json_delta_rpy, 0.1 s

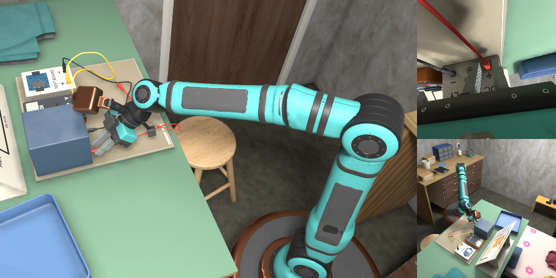R 766 -43 47, 57 38 -72, -55 83 0, 22. Camera 464 618 986, 0 -64 -77, -98 -17 14

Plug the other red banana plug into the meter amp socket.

{"arm": {"position": {"x": -3.5, "y": -2.9, "z": 4.0}, "rotation": {"roll": -0.5, "pitch": -0.3, "yaw": 0.0}}}
